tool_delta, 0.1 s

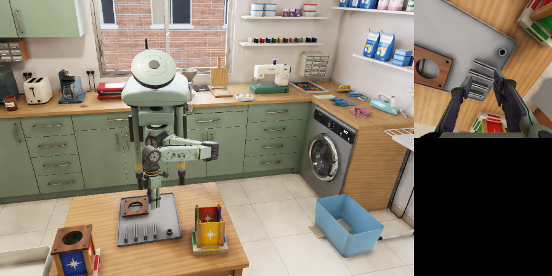R -243 896 1139, -1 99 -13, 60 -10 -80, 44. Base. Camera 1803, 1 43 90, 100 -2 0

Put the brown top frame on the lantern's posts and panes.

R485454519504502516500 B500500500
